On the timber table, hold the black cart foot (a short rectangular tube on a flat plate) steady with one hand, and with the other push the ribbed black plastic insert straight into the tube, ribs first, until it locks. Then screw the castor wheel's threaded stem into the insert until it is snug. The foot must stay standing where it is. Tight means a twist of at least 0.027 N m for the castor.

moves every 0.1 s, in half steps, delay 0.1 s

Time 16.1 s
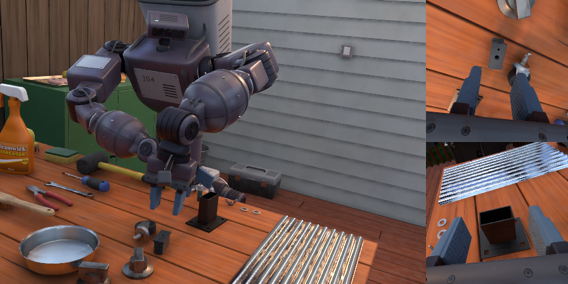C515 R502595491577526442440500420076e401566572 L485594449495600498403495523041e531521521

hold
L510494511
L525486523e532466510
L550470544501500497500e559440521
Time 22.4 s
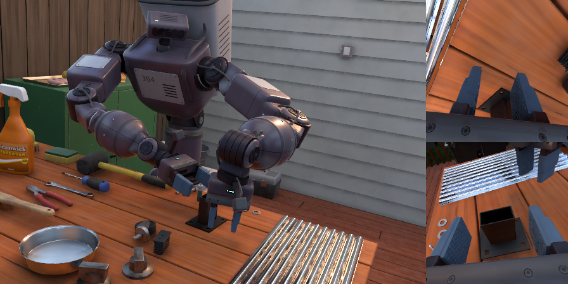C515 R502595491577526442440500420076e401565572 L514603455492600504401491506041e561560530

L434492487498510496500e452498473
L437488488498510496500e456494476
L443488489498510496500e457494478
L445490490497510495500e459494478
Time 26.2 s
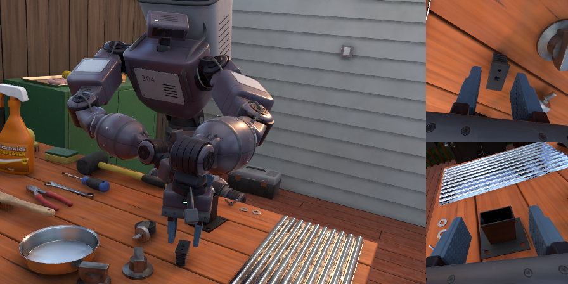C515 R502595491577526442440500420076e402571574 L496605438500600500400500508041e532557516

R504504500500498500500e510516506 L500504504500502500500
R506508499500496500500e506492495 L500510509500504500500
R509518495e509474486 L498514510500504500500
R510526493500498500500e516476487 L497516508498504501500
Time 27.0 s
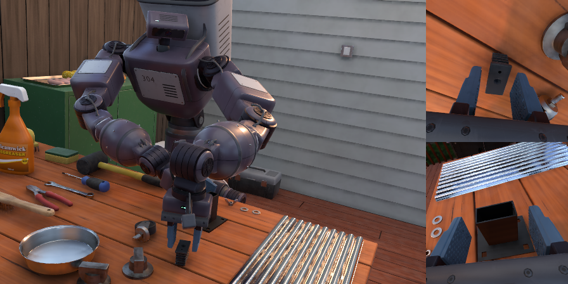C515 R505601490579526444442500419076e408572575 L496609440500600500401500511041e535559518

R506516495e522520511 L500502500
R504506498e510508506
Re504502503
hold
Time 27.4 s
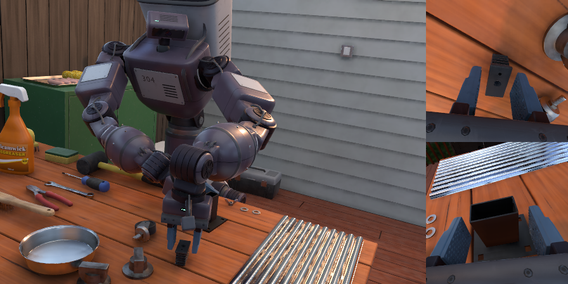C515 R506605489579526444442500419076e413578578 L496610440500600500401500511041e535560518

hold
hold
hold
hold
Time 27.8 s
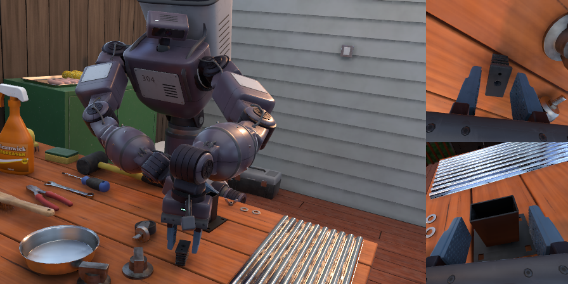C515 R506605489579526444442500419076e413577578 L496610440500600500401500511041e534560518

R500500500498500501462 L500500500500500500472
hold
hold
hold
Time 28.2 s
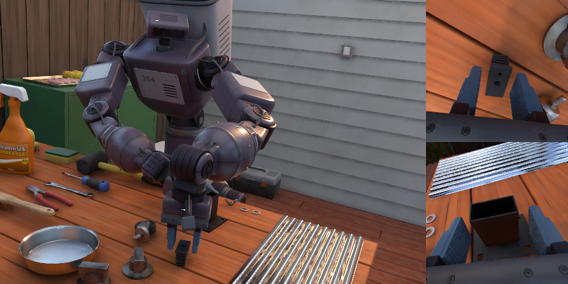C515 R506605489579526444442499419076e413577578 L496610440500600500401500511041e534560518

hold
hold
hold
hold
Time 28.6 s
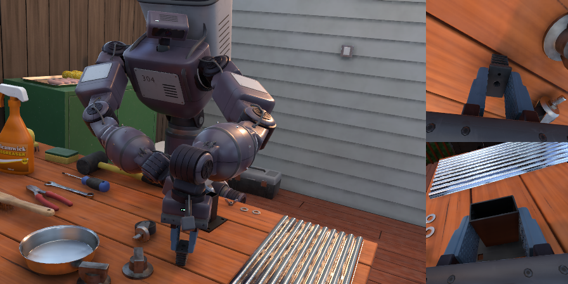C515 R506605489579526444442499419052e413577578 L496610440500600500401500511025e534560518

L500498500
L499488503
L501472506
L505446518500504500500
L509426531500508500500
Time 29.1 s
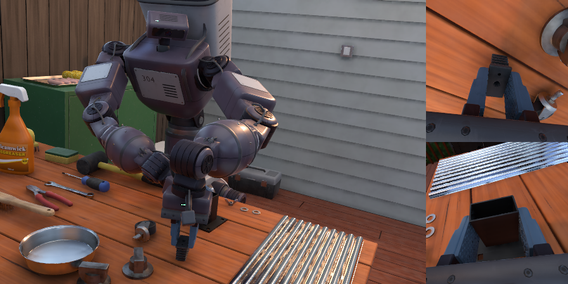C515 R506605489579526444442499419052e413577578 L496607441500600500401500512025e536559518

L515414555500514500500
L522416577500520500500
L526430597500526500500
L530448609502528499500
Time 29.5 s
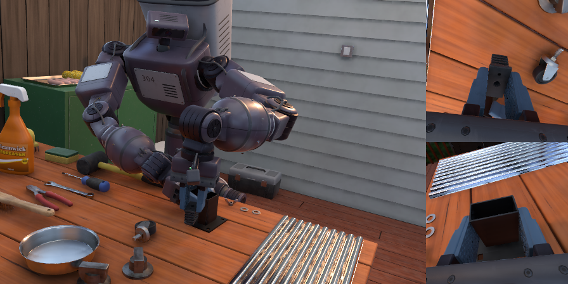C515 R506605489579526444442499419052e413577578 L499590453500600499403500523025e549552521

L531470619502528499500
L531488619502530499500
L527504608503528501500
L522516590503526501500
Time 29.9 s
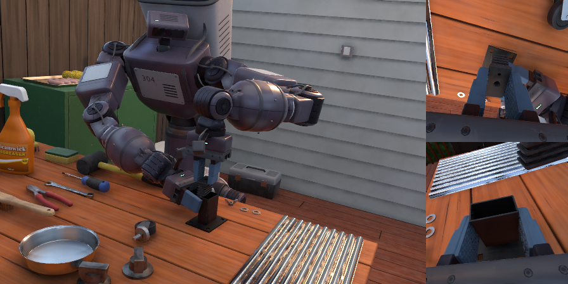C515 R506605489579526444442500419052e413578578 L505585476501600499409501542025e569543532

L516520561502518499500
L510518536500512500500
L503510514
hold
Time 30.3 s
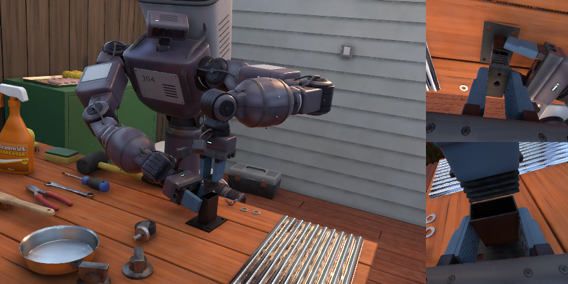C515 R506605489579526444442500419052e413577578 L508588488500600500415500552025e577536539

hold
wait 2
L500504500
L499510503
L500512504
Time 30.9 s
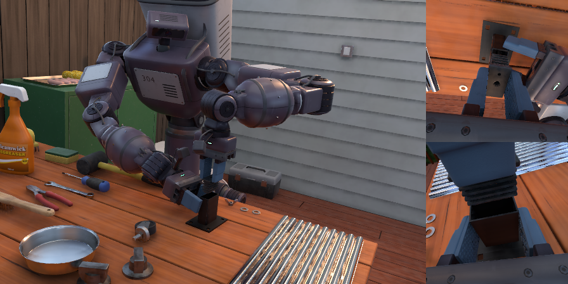C515 R506605489579526444442500419052e413577578 L508589488500600500415500552025e578536539

L500512504
L499510503
L498512501
L499512498
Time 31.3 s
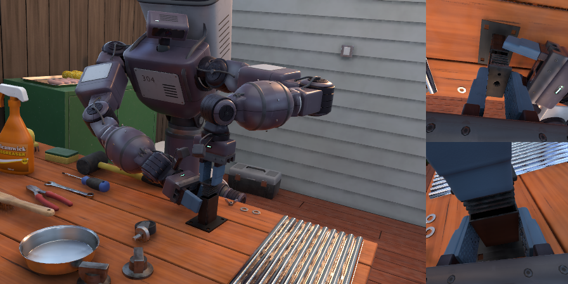C515 R506605489579526444442500419052e413577578 L508591489500600500415500552025e578537539

L500514500
L500512500
L500512500
L500512500
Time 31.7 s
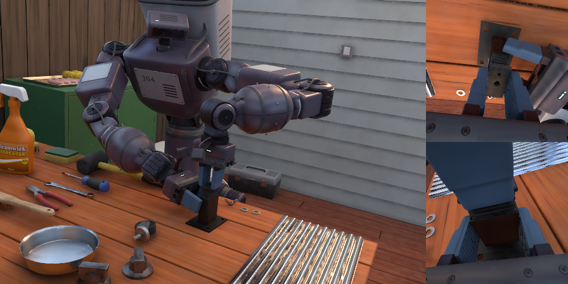C515 R506605489579526444442500419052e413577578 L508594489500600500415500552025e578538539

L500512500
L500512500
L500512500
L500512500
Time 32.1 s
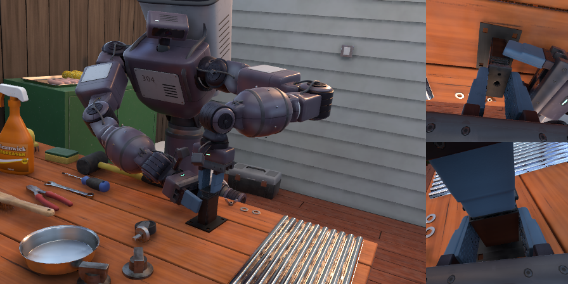C515 R506605489579526444442500419052e413577578 L508596489500600500415500552025e578540539

L502512499
L500512500
L500512500
L500512500
